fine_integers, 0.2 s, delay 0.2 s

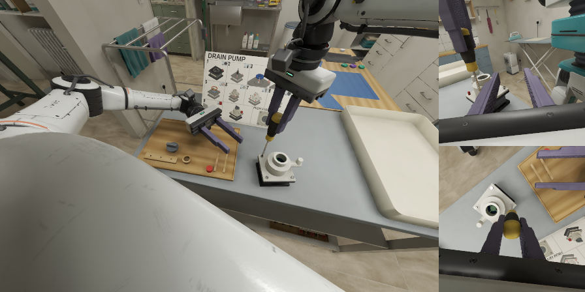R 477 65 232, 0 0 -100, 41 91 0, 29. L 400 156 164, -26 -96 -5, -96 27 0, 50. Base. Head 32 52. Camera 133 40 526, 52 32 -79, 53 -85 0
47741,6542,23173,-6635,-30693,-13,2861,40012,15633,16388,10415,-13681,9897,4982,0,0,0,5578,9136

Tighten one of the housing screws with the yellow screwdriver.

47711,6605,23016,-17051,-26410,-12,1873,40056,15615,16371,10421,-13675,9890,4982,3,-1,0,5570,9136
